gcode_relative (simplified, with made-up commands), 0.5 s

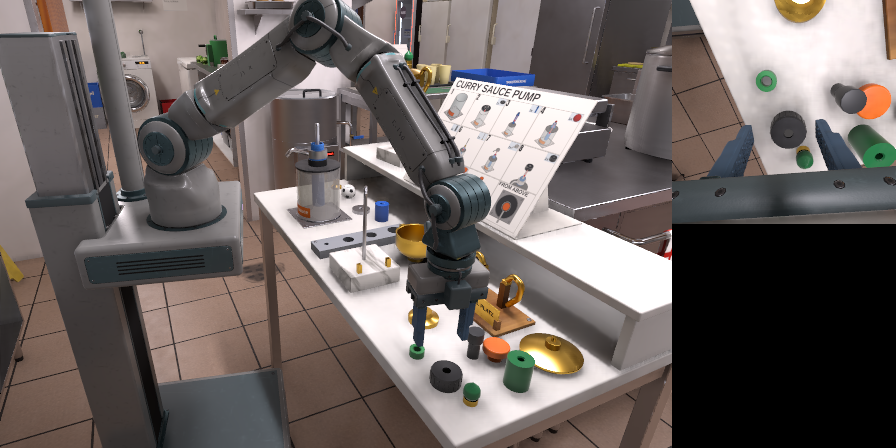R 479 -399 75, 0 1 -100, 100 1 0, 63. Base. Camera 212 -935 527, 17 90 -41, 98 -18 0

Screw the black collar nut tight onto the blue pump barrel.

G91 G1 X2.9 Y-22.3 Z-16.9 A0.2 B0.3 C2.0 S63.3
